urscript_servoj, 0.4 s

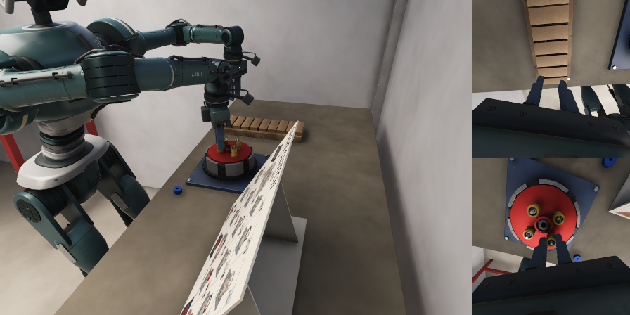R joints 99 -2 -105 77 103 -78 47, 445 78 108, 0 0 -100, 49 -87 0, 18. L joints 82 79 -78 110 90 -94 13, 395 394 138, 0 0 -100, -31 -95 0, 30. Torso joints 417. Base. Camera 723 -650 531, -26 81 -52, 96 28 -3
servoj([1.7350, -0.0272, -1.8354, 1.3499, 1.7947, -1.3538, 0.8181]) # right
rq_move(213) # right
servoj([1.4301, 1.3786, -1.3695, 1.9194, 1.5678, -1.6419, 0.2259]) # left
rq_move(186) # left
set_torso([0.417])
set_base([0.000, 0.000, 0.0000])

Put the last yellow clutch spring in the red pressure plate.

servoj([1.7232, -0.0285, -1.8416, 1.3484, 1.7855, -1.3447, 0.8190]) # right
rq_move(252) # right
